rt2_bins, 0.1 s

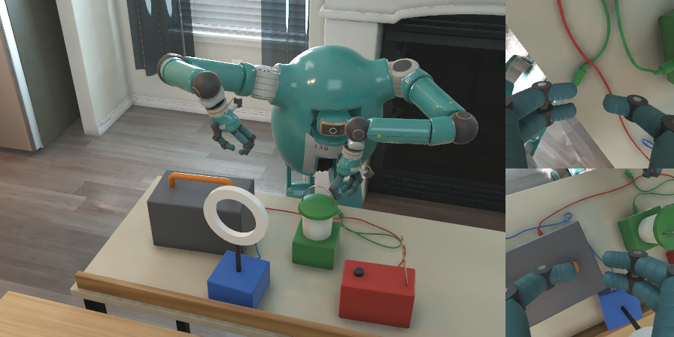R 426 -326 1125, -12 32 -94, 60 78 18, 24, tips 0 -21 130, 12 20 131, -12 20 130. L 370 -13 904, 3 -15 -99, 65 -75 13, 24, tips 0 21 130, 12 -20 131, -12 -20 130. Base. Camera 1848 -340 2019, -83 3 -56, 6 100 -3

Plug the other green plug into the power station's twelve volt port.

0 128 128 128 129 129 128 206 128 128 128 128 128 128 128 128 128 124 131 126 126 125 105 205 128 128 128 128 128 128 128 128 128 128 128 128
